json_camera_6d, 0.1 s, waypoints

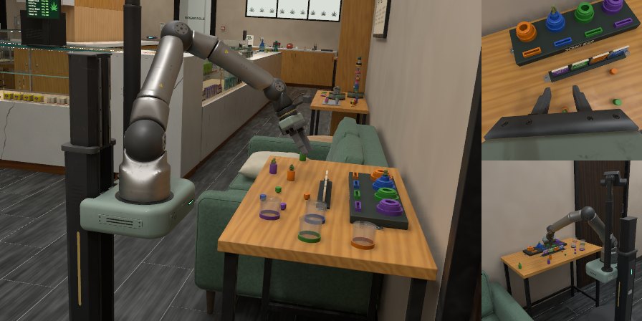R 217 -36 1700, 46 89 -2, -43 20 -88, 42. Base. Camera 488, 6 -97 -25
{"arm": {"position": [0.217, -0.036, 1.700], "rotation": [0.778, -0.414, -0.472, -0.427, 0.203, -0.881], "gripper": 0.042}, "base": [0.000, 0.000, 0.000]}

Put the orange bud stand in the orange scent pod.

{"arm": {"position": [0.176, -0.029, 1.720], "rotation": [0.784, -0.423, -0.455, -0.406, 0.205, -0.890], "gripper": 0.042}, "base": [0.000, 0.000, 0.000]}
